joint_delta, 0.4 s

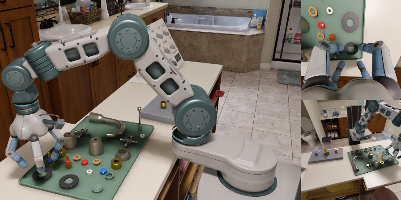R joints 8 -31 31 84 0 65 -21, 626 148 70, -1 -1 -100, 71 70 -2, 62, tips 0 -41 157, 41 0 157, 0 41 157, -41 0 157. Torso joints 584. Base. Camera 83 696 589, 31 -85 -43, -94 -34 -1

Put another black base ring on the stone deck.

R500499507505498484502500t500500500i500500500m500500500r500500500 B500500500
